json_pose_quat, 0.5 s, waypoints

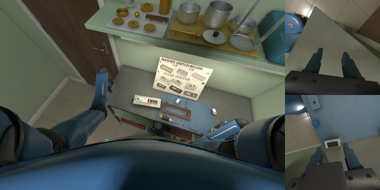R 245 -542 919, 1 0 -100, 92 -40 0, 55. L 585 287 942, 0 0 -100, 99 15 0, 50. Base. Camera 95 1 1752, 47 1 -88, 2 -100 0
{"right": {"position": [0.245, -0.542, 0.919], "rotation": [0.000, 0.836, 0.549, 0.003], "gripper": 0.055}, "left": {"position": [0.585, 0.287, 0.942], "rotation": [0.000, -0.654, -0.757, 0.000], "gripper": 0.050}, "base": [0.000, 0.000, 0.000]}

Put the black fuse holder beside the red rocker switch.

{"right": {"position": [0.246, -0.545, 0.887], "rotation": [0.002, 0.836, 0.549, 0.000]}, "left": {"position": [0.585, 0.288, 0.942]}}
